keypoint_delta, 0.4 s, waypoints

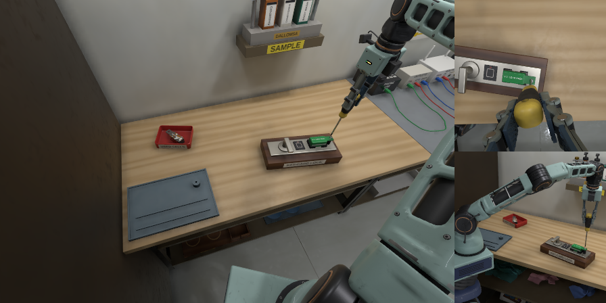R 412 462 586, -4 100 5, 87 1 50, 31. Base. Head 12 51. Camera 735, 0 78 63, 100 0 0

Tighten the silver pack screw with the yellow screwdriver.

R506500510538501493454499483 B500500500 E499500
